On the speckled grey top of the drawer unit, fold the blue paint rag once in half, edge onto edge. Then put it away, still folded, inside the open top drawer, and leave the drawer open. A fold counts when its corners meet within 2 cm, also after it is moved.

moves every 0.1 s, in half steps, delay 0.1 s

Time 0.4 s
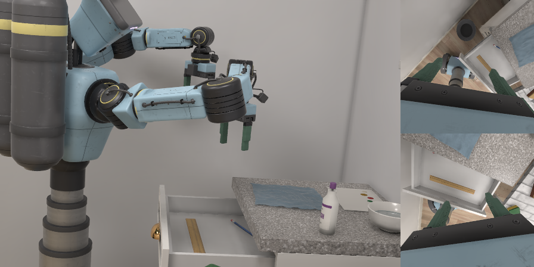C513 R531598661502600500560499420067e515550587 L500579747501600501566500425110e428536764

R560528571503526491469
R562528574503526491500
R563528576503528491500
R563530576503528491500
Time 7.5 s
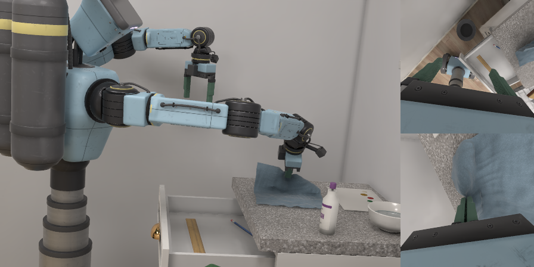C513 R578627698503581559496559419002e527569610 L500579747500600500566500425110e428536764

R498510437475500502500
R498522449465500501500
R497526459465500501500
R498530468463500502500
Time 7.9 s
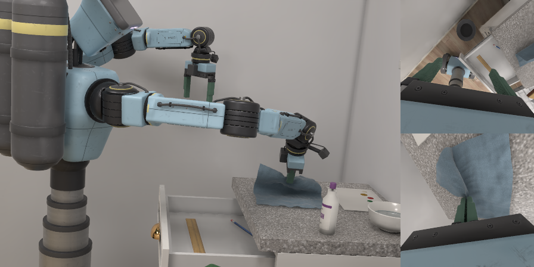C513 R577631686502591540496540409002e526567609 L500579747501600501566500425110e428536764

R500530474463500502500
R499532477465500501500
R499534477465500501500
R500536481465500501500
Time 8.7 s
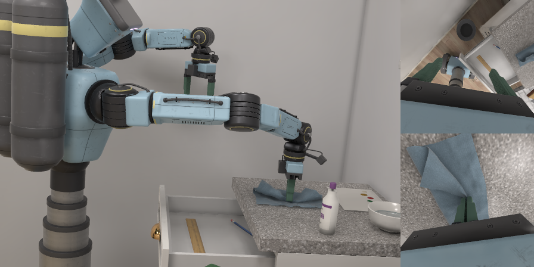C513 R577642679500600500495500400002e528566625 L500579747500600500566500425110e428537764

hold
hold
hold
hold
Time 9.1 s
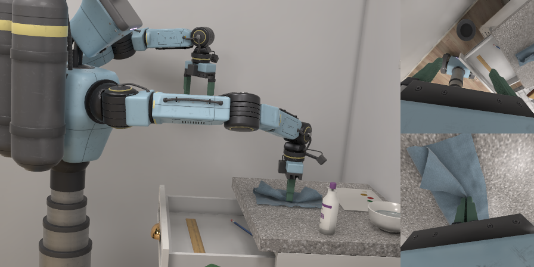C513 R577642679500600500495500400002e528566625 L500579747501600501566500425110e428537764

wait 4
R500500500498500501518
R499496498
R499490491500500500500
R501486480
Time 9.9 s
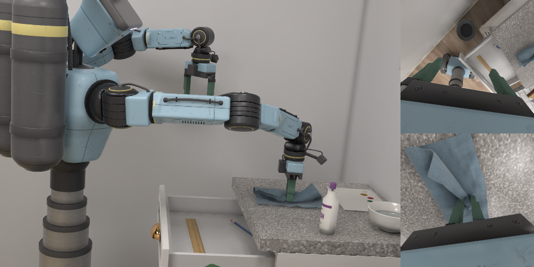C513 R577641678500600500495500400020e528566624 L500579747500600500566500425110e428537764

R500488464
R500492452500498500500
R501484457500488500500
R501472468500474500500
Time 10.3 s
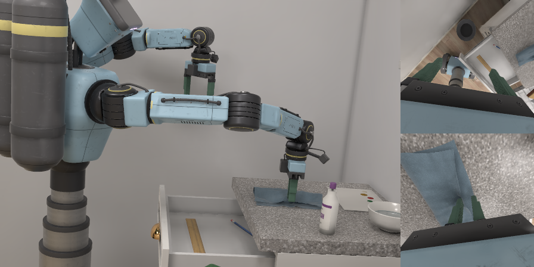C513 R577638669500600500499500400020e527564616 L500579747500600501566500425110e428537764

R503466486500462500500
R503464501500454500500
R504468507500450500500
R504474509498450501500e501486513
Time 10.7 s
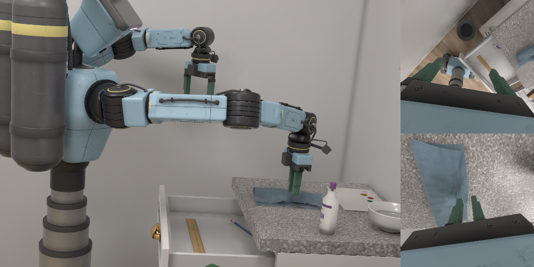C513 R578631668500600500532500405020e527562614 L500579747500600500566500425110e428537764

R505478511498450501500
R506480513500452500500
R504490507500470500500
hold
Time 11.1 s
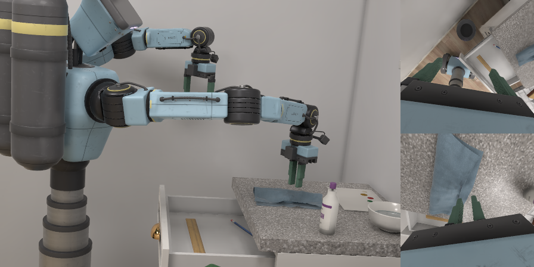C513 R579627670500600500560500420020e527561616 L500579747500600501566500425110e428536764

R500500500
hold
R498502501500504500500
R496510505500516500500
R493520507500530500500
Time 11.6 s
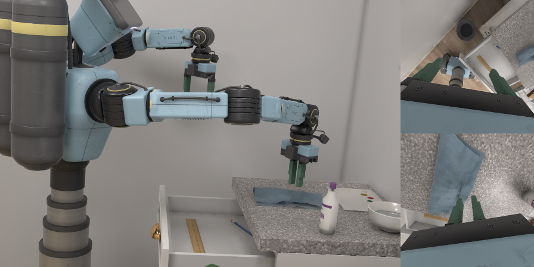C513 R578627670500600500558500418020e527561617 L500579747500600501566500425110e428536764

R490526511500536500500
R490526511500536500500
R492526510500536500500
R492528510500536500500e500502507
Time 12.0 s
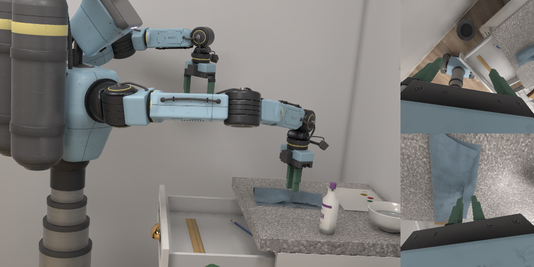C513 R577632673500600500535500406020e528563618 L500579747501600501566500425110e428536764

R494534509500528500500
R494536506500516500500
R497536502500508500500
R498526501
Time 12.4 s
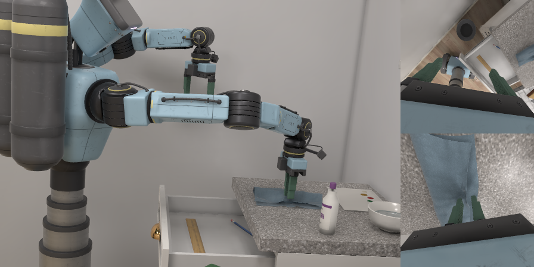C513 R575640674500600500517500402020e528565620 L500579747501600500566500425110e428536764

R500514500
hold
hold
hold
R500500500500500500480
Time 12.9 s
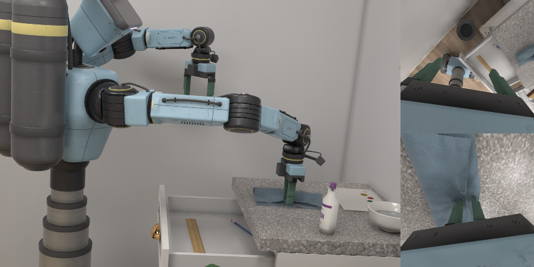C513 R575643674500600500517500401020e528566620 L500579747501600501566500425110e428536764

hold
hold
hold
hold
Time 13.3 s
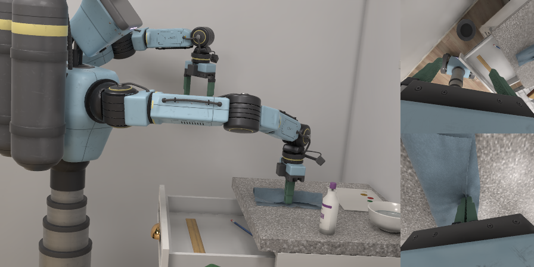C513 R575643674500600500517500401002e528566620 L500579747500600501566500425110e428536764

R501500497
R502500496
R503498493
R505498492
R505498492
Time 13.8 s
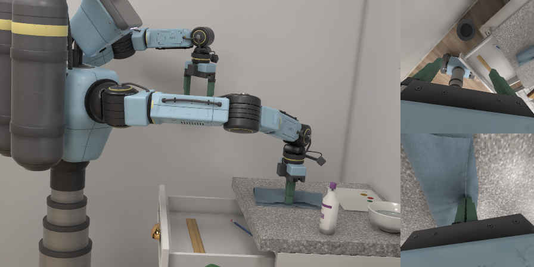C513 R576642673500600500517500401002e528566619 L500579747500600501566500425110e428536764

R505498492
R505498490
R505498492
R502498496
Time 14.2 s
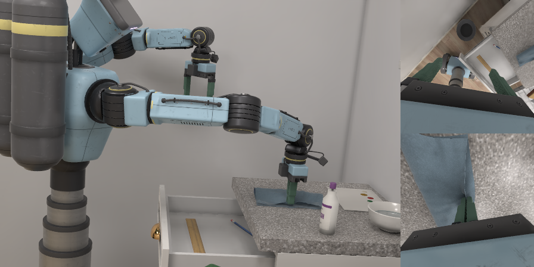C513 R577642671500600500517500401002e528566618 L500579747500600501566500425110e428536764

hold
hold
hold
R500498500500500500512
R500496500
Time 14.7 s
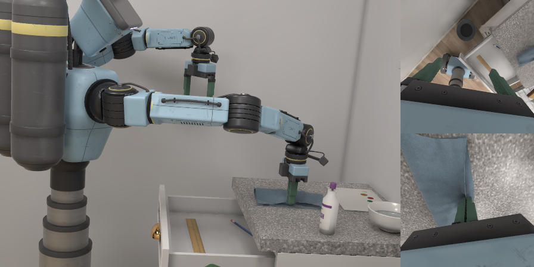C513 R577642671500600500517500401009e528566618 L500579747500600501566500425110e428536764

R500484500
R498470501500498500500
R489464505500486500500
R478468507500470500500
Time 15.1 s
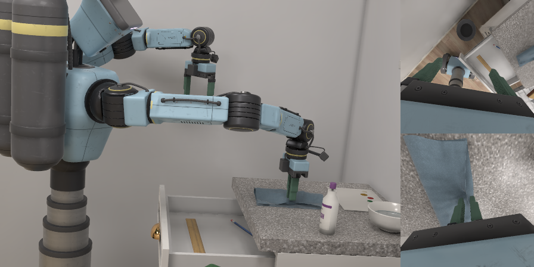C513 R576636671500600500521500402014e528564617 L500579747500600500566500425110e428536764

R475478509500456500500
R477488508500448500500e497490488
R477494508500444500500e498488494
R475496509501442502500
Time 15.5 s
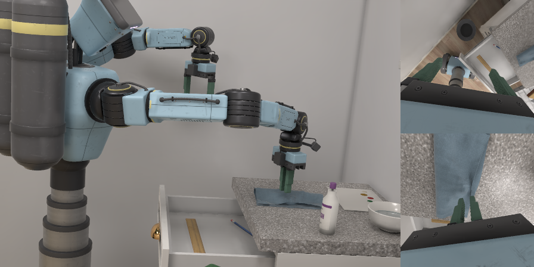C513 R571633673501600500555500417014e527561614 L500579747501600501566500425110e428536764

R475498509501442502500
R477496508500444500500
R475496509500444500500
R475496509500444500500
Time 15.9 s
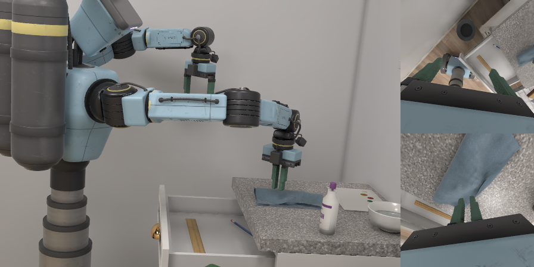C513 R566632675500600500582500443014e527562613 L500579747500600500566500425110e428536764

R475498509500444500500
R475498509500444500500e500494500
R475496509500444500500
R477494508500446500500
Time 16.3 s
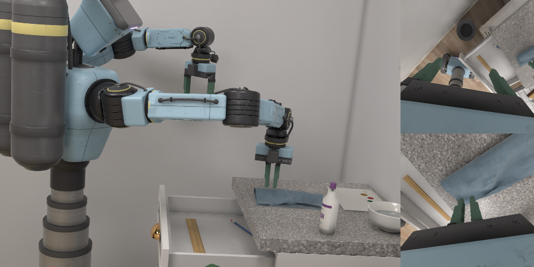C513 R560631677501600500599499488014e526561611 L500579747500600500566500425110e428536764

R486498504500466500500
hold
hold
hold
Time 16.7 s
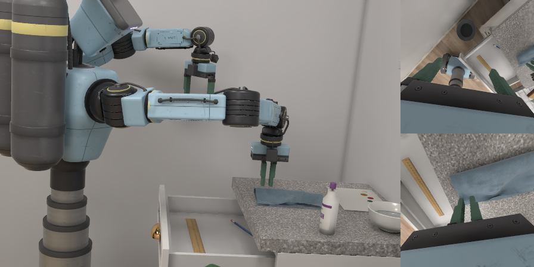C513 R558631678501600500600499504014e526561611 L500579747500600500566500425110e428536764

R491520501500500500522
R482542502
R484552501
R490550499
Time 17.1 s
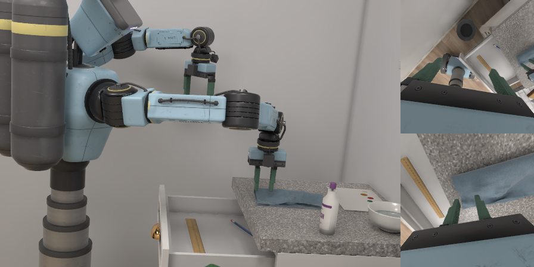C513 R555638678501600500600499504036e527564611 L500579747501600501566500425110e428536764

R496540500
R498526501
R498514501
hold
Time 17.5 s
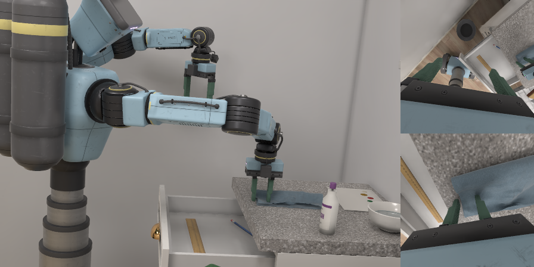C513 R555644678501600500600499504036e527566612 L500579747501600501566500425110e428536764

hold
R502504499499500503464
hold
R502506499
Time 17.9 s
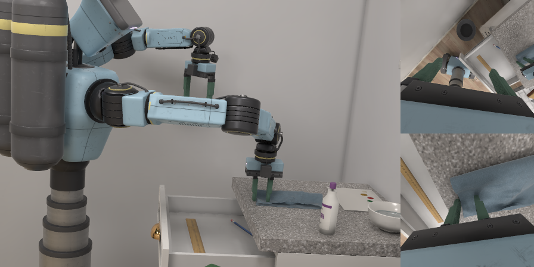C513 R555644678501600500600499503017e527566612 L500579747501600501566500425110e428536764

R502506499
Re500494504
R503506498
hold
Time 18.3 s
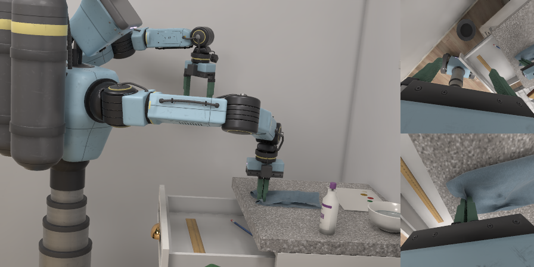C513 R555644678500600500600500503003e527566613 L500579747501600501566500425110e428536764

R503502498
R506484498
R509464499
R510454501
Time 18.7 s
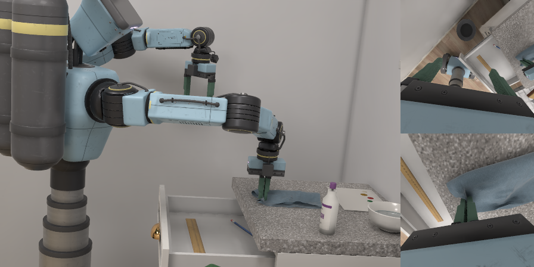C513 R556640678500600500600500504003e527564612 L500579747500600500566500425110e428536764

R508458502
R504476500
hold
hold
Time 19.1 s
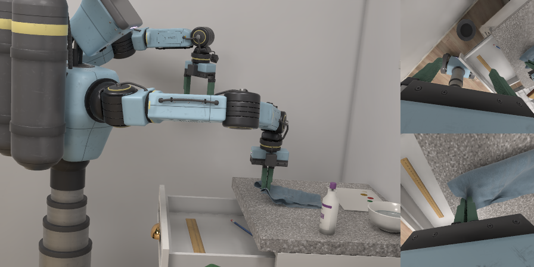C513 R558635678500600500600500503003e527563612 L500579747500600500566500425110e428536764

hold
R507476503500508500500
R516450502500514500500
R522426500500520500500
R524414501500526500500e496466505
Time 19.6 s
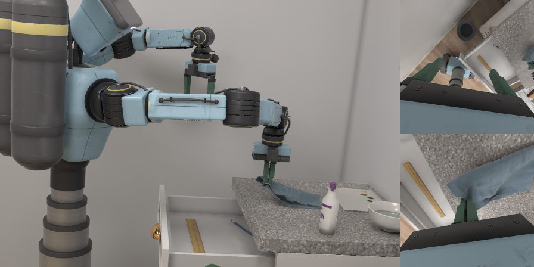C513 R559629678500600500600500498003e527561612 L500579747500600501566500425110e428536764

R527406501500528500500e497460514
R526404500497528499500e495462515
R519404492499528498500e495466508
R509406485500528500500e492464498
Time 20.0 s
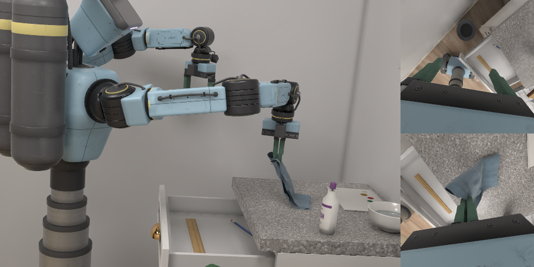C513 R565607678500600500597500476003e525551614 L500579747500600500566500425110e428536764

R489424469500530500500e488474474
R469448456500534500500
R455472448500536500500
R449486447498536501500
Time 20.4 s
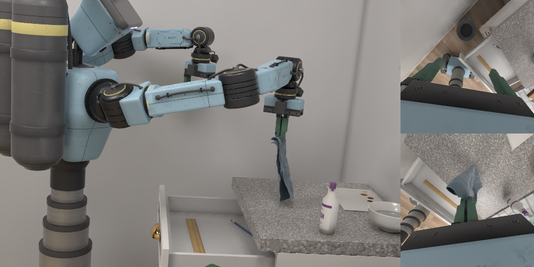C513 R561592671501600500588500453003e522548605 L500579747500600500566500425110e428536764

R445494448498536501500
R444498446501536502500
R444500446501536502500
R444502446498536501500
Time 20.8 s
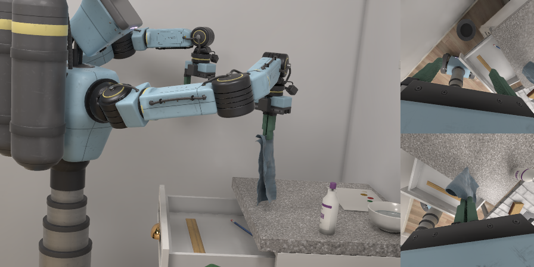C513 R549591659501600501572500431003e517553591 L500579747500600500566500425110e428536764

R443500449498536501500
R443500449501536502500
R444502446501538502500
R445510448498538501500
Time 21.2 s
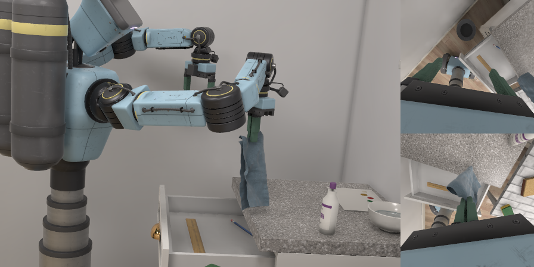C513 R537591647501600501551500414003e511560579 L500579747500600500566500425110e428536764

R447524451498536501500
R452540455498534501500
R464558463501530502500
R478570476501526502500e467544471 Le500500500
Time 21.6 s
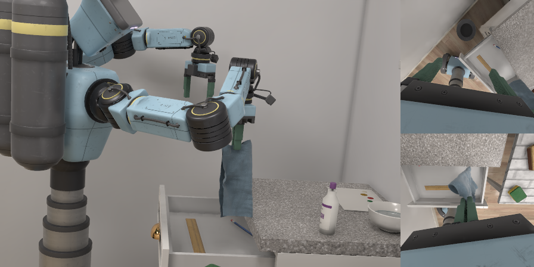C513 R526597637501600500526500404003e502569569 L500579747500600500566500425110e428536764

R489570490500522500500
R496560498500518500500
R499546498500514500500
R500532500500512500500
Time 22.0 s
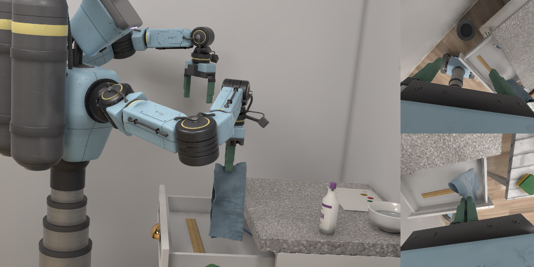C513 R524610635500600500512500401003e499574566 L500579747500600500566500425110e428536764

R501518502
hold
R500500500
hold
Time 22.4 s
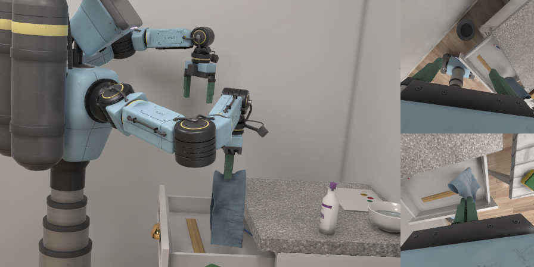C513 R524615635500600500507500400003e498575566 L500579747500600501566500425110e428536764

hold
hold
hold
hold
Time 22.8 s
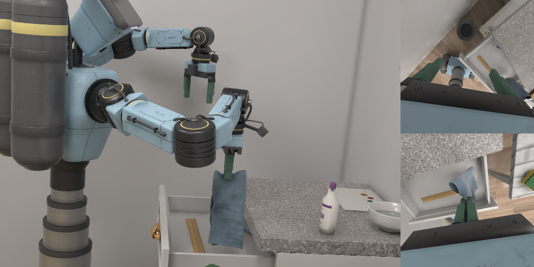C513 R524615635500600500507500400003e498575566 L500579747500600501566500425110e428536764

hold
hold
hold
hold
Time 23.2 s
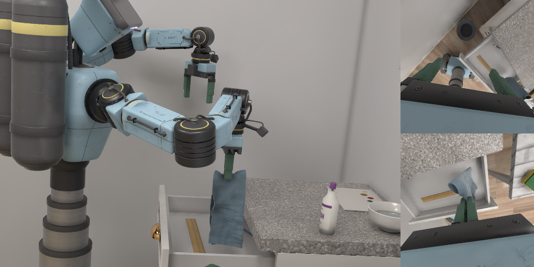C513 R524615635500600500507500400003e498575566 L500579747500600501566500425110e428536764

hold
hold
hold
hold
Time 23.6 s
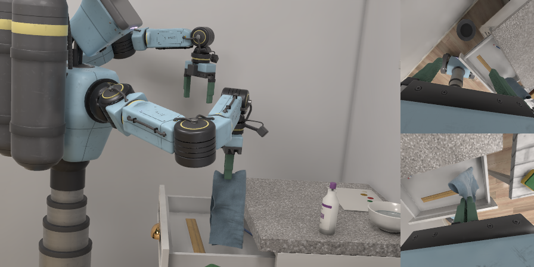C513 R524615635500600500507500400003e498575566 L500579747500600501566500425110e428536764

R504522509
R506544520
R507556529
R508558538
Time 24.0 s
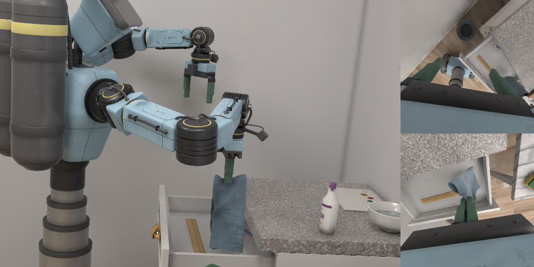C513 R525621638500600500507500400003e501573568 L500579747501600501566500425110e428536764

R504554547
R503548556
R500540562
R497532566
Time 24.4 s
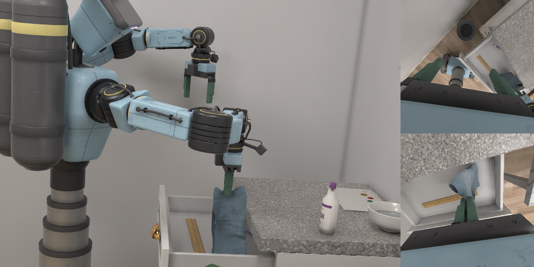C513 R526633648500600499507499400003e511567578 L500579747501600501566500425110e428536764

R496532567
R496534567
R495536565
R495536563
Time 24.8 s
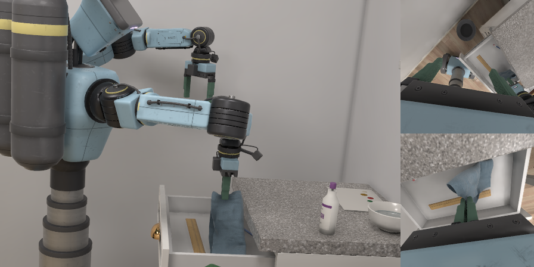C513 R525639661500600500507500400003e518564590 L500579747501600501566500425110e428536764

R496538560
R496542560
R494544561
R495544558e517508575
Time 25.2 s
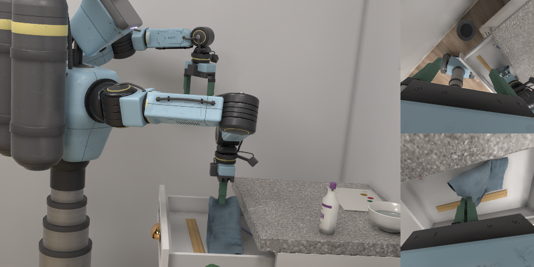C513 R524649677500600500507500400003e526565610 L500579747501600501566500425110e428536764

R495544555
R496544553
R495542548
R497540543
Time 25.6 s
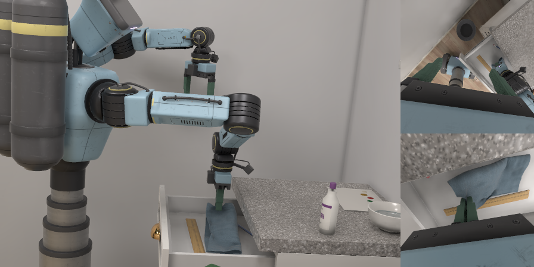C513 R523659689500600500507500400003e529568625 L500579747501600501566500425110e428536764

R496538538
R496536534
R496532531
R497528528
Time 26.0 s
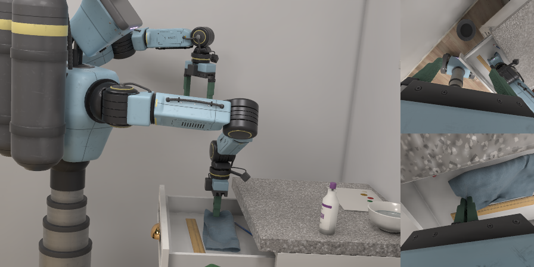C513 R522667696500600500507500400003e528572633 L500579747501600501566500425110e428536764

R498524523
R499522520
R498518516
R498514511
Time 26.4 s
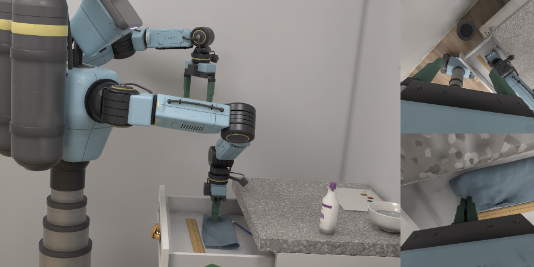C513 R521672702500600500507500400003e528576639 L500579747501600501566500425110e428536764

hold
R501502502
hold
hold
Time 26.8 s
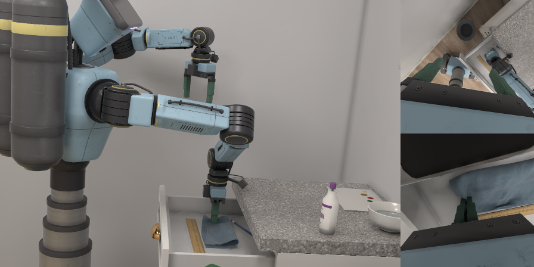C513 R521674703500600500508500400003e527578641 L500579747500600500566500425110e428536764

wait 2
R499498506500500500531
R499494510e499492513
R499484510
R500472504
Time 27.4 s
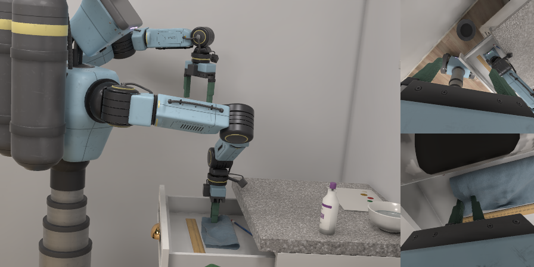C513 R521672705500600500508500400033e527576642 L500579747501600500566500425110e428536764

R499456498
R498440497
R497426488
R496418479e503452465
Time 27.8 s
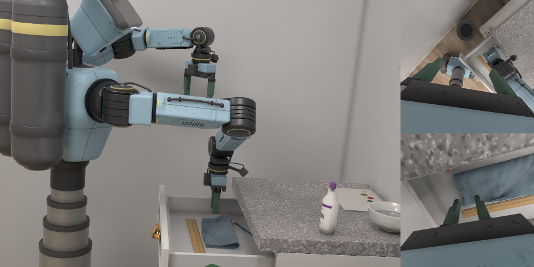C513 R520660704500600500507500400034e528570637 L500579747500600500566500425110e428536764

R495418470e502448458
R493422464
R493426464
R493432467
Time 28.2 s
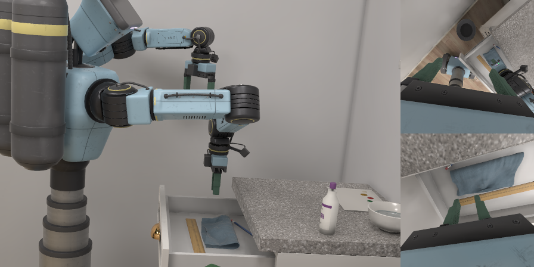C513 R519644697500600501507501400034e528562630 L500579747500600500566500425110e428536764

R494446473
R497462481
R498480489
hold
